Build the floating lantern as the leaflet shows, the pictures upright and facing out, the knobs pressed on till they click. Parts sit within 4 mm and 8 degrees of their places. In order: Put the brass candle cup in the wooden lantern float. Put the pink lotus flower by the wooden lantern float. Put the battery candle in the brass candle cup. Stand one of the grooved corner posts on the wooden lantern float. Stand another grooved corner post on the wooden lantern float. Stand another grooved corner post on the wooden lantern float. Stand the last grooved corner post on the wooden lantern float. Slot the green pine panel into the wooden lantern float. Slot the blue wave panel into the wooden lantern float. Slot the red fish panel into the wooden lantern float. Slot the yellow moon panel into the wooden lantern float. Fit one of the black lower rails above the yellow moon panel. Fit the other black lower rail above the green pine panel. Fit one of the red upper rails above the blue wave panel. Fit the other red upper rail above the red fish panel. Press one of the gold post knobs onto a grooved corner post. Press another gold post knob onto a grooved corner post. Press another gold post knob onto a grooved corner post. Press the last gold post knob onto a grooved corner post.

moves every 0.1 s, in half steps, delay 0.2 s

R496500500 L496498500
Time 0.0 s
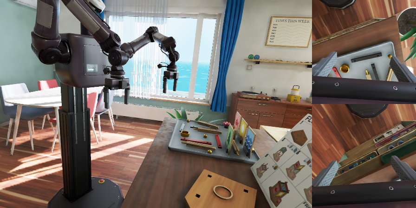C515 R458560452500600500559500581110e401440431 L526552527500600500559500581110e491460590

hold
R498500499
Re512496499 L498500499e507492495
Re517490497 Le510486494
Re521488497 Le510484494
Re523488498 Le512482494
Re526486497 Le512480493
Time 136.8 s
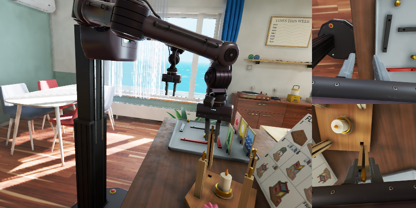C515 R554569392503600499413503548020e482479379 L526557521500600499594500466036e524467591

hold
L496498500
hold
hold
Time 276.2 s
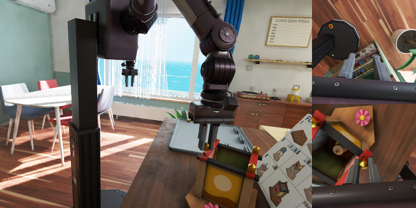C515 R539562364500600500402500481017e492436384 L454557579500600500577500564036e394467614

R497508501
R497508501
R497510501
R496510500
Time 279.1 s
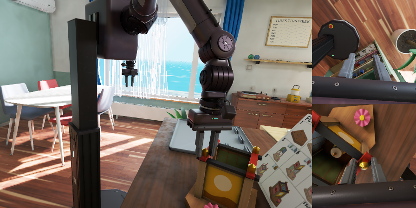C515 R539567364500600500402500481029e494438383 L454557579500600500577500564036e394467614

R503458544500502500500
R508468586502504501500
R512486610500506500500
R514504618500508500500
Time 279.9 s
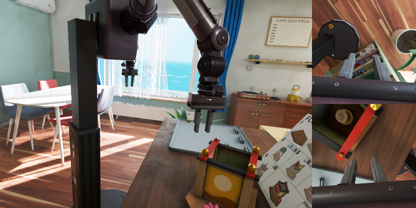C515 R544560394500600500401500487029e494436384 L454557579500600500577500564036e394467614

R515520622502508501500e572550508
R514522620500508500500e581556517
R514522620500508500500
R515522621500508500500
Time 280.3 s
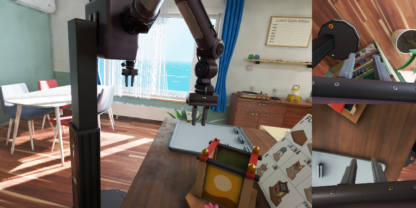C515 R548565424500600500400500494029e511448385 L454557579500600500577500564036e394467614

R514524618500510500500
R514524620500510500500
R512524619500508500500
R514522620501508498500
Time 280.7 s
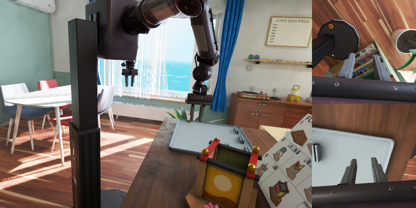C515 R551570448500600500400500500029e526458392 L454557579500600500577500564036e393467614

R514522620501510498500
R514522618500510500500e562554601
R514522618500508500500
R515522621501508498500
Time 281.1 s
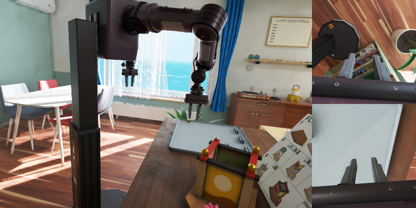C515 R555576475500600500400500508029e542473409 L454557579500600500577500564036e393467614

R514524620500508500500
R513524617500508500500
R513522617501508498500
R514522618501508498500
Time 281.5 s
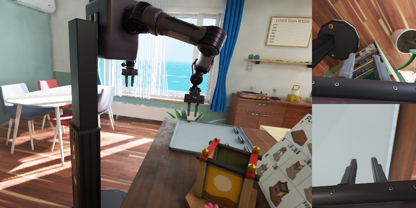C515 R559581501499600500401499514029e552484433 L454557579500600500577500564036e393467614

R514524618501506498500
R514524613501506498500e481514628
R510526589
R508524562501502498500
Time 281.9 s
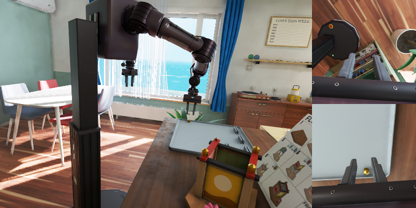C515 R562587528500600500402500520029e552491460 L454557579500600500577500564036e393467614

R504518529
R500508504
hold
R501500494
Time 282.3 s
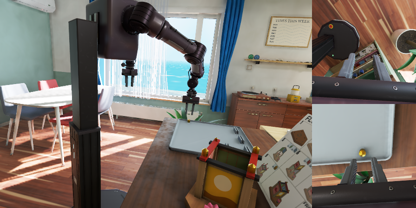C515 R564592543500600500402500522029e547492478 L454557580500600500577500564036e393466614

hold
hold
hold
hold
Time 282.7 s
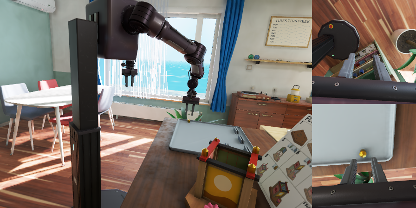C515 R564593543500600500402500522029e547493477 L454557579500600500577500564036e393466614

R500498496
R501498494
hold
hold
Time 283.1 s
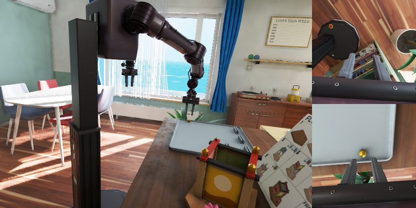C515 R564593543500600500402500522029e547493477 L454557580500600500577500564036e393466614

hold
R500528496
R502556492
R502558492
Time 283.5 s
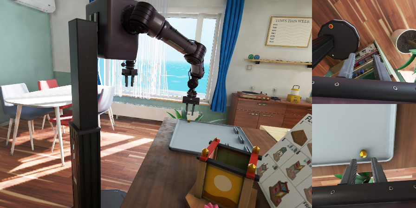C515 R565593543500600500402500522029e547493477 L454557580500600500577500564036e393466614

R500542496
R499522497
R499506497
hold
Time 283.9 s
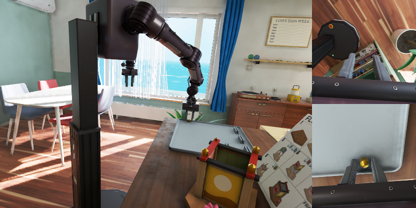C515 R565605542500600500402500522029e543498481 L454557580500600500577500564036e393466614

R497498496500500500479
hold
hold
hold
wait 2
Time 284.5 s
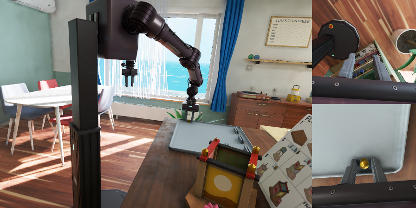C515 R565605542500600500402500522029e542498482 L454557580500600500577500564036e393466614

hold
hold
R500482496
R498464490
R496450458
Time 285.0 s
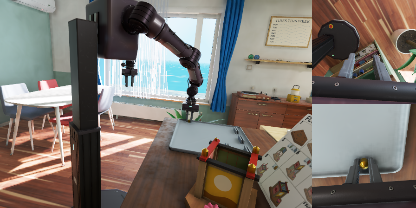C515 R565605542500600500402500522017e542498482 L454557580500600500577500564036e393466614

R494444420
R495450391e538470388
R493460377
R492468374
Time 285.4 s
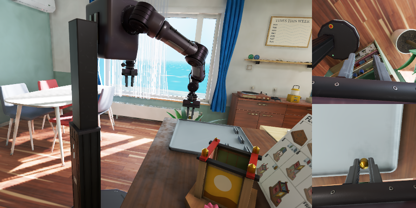C515 R564595534501600500402501522017e549494468 L454557580500600500577500564036e393466614

R491470376
R491470376499500502500
R491470376
R493470377
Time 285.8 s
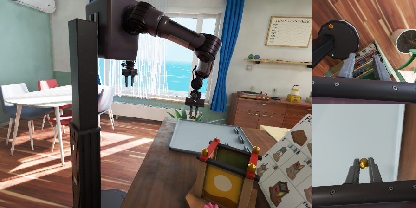C515 R563588507501600500402501522017e552487440 L454557579500600500577500564036e393467614

R492470378
R492470378
R490470378
R490470378
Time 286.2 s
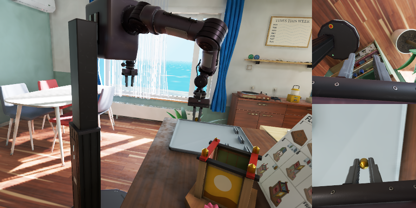C515 R562581480500600500402500522017e546477416 L454557579500600500577500564036e393467614

R492470378
R492468378
R492468378
R492470378e424448455
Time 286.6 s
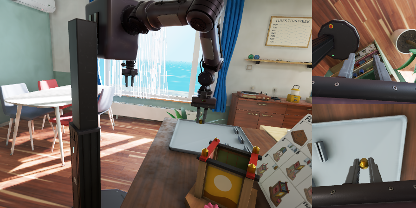C515 R560574452500600500402500522017e532464397 L454557579500600500577500564036e393467614

R490470378
R491470380
R490470378
R491470380
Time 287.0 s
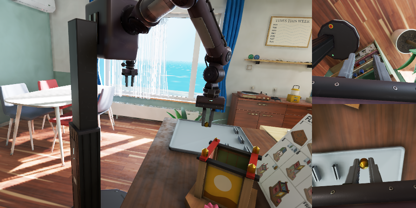C515 R559568425500600500402500522017e515451387 L454557579500600500577500564036e393467614

R492472383
R493484404
R493496430
R495502464e495504497
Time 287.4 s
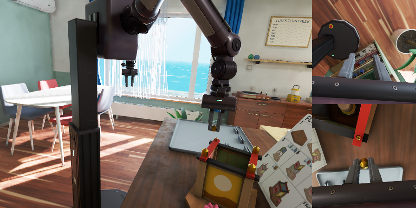C515 R557562399500600500402500522017e503442384 L454557579500600500577500564036e394467614

R498504490
R498502499
hold
hold
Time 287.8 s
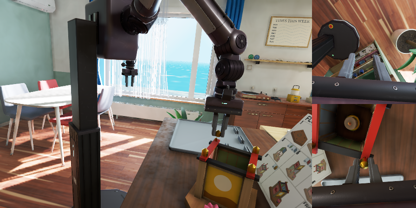C515 R556562389500600500402500522017e501441384 L454557579500600500577500564036e394467614

hold
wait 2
R496498503
R496498505
hold
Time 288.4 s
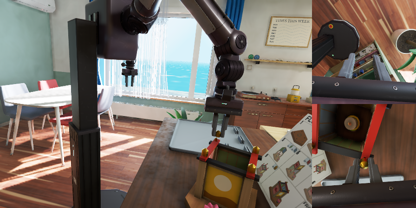C515 R556562389500600500402500522017e502441384 L454557579500600500577500564036e394467614

hold
hold
R498500499
R498504499
R497508501
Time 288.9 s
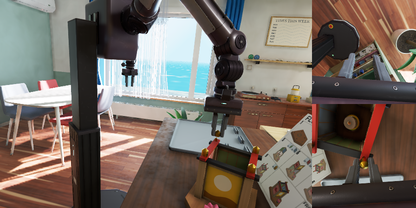C515 R556562389500600500402500522017e501441384 L454557579500600500577500564036e394467614

R496510500
R496510500
R496508500
R497508501
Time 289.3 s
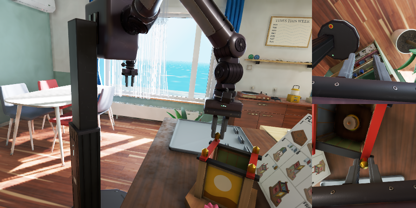C515 R556564389500600500402500522017e503442384 L454557579500600500577500564036e394467614

R497508501
R497508501
R497508501
R496512500
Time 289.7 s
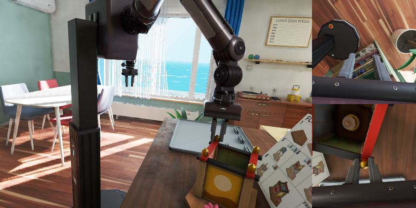C515 R556566389500600500402500522017e504443384 L454557579500600500577500564036e394467614

R496518498
R498522499
R499522497
R502502496
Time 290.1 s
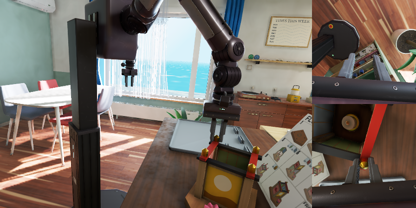C515 R556567390500600500403500522018e504443384 L454557580500600500577500564036e394467614

R499502497
hold
hold
hold
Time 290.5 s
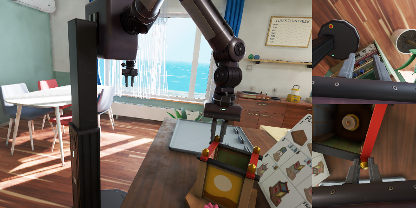C515 R556567389500600500402500522017e504443384 L454557579500600500577500564036e394467614

hold
hold
R498500499
R498498499500500500514
hold
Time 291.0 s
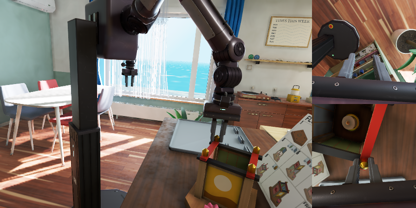C515 R556567389500600500402500522017e504443384 L454557579500600500577500564036e394467614

hold
hold
hold
hold
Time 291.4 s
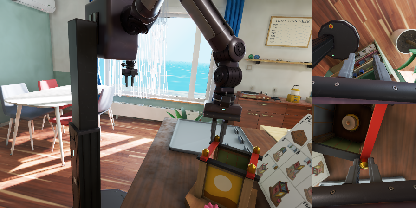C515 R556567389500600500402500522017e504443384 L454557579500600500577500564036e394467614

hold
R496498500
hold
hold
hold
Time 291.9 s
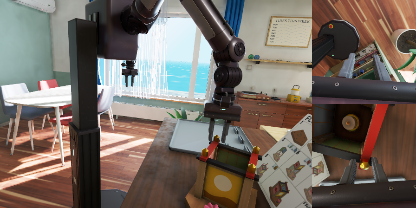C515 R556567389500600500402500522031e504443384 L454557579500600500577500564036e394467614

R497482501
R496466505
R482458529
R467456555
R454466578
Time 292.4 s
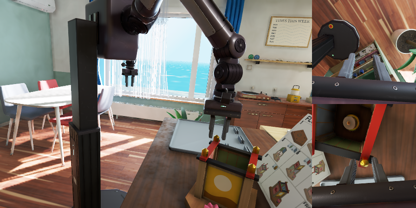C515 R556563390500600500402500522031e502441384 L455557579500600500577500564036e394467614

R448482590
R447492597e490502497
R445494596e497510496
R449494593e508510497
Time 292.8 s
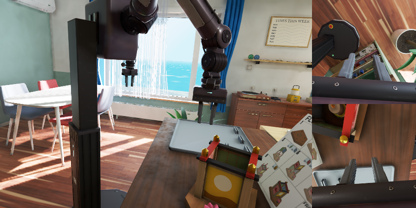C515 R547556405500600500402500522031e496437384 L454557579500600500577500564036e393467614

R450494587e518512500
R459494571e521514499
R469494552
R483498527
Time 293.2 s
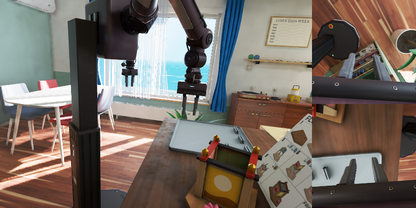C515 R536555426500600500402500522031e497439384 L454557579500600500577500564036e394467614

R492500507
hold
hold
hold
